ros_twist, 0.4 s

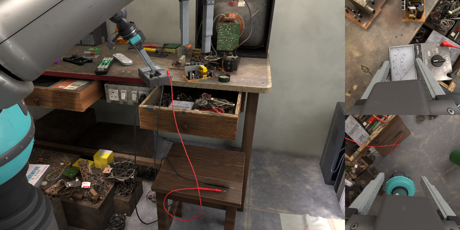R 462 12 960, 0 0 -100, 0 -100 0, 80. L 527 430 785, 46 -5 -89, -11 -99 0, 57. Camera 112 -522 1108, 42 78 -47, 88 -48 -2

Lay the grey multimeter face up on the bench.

right_twist: {linear: {x: 0.000, y: 0.000, z: 0.000}, angular: {x: 0.00, y: 0.00, z: 0.00}}
right_gripper: {position: 0.080}
left_twist: {linear: {x: -0.014, y: 0.120, z: 0.004}, angular: {x: 0.01, y: 0.00, z: 0.66}}
left_gripper: {position: 0.048}
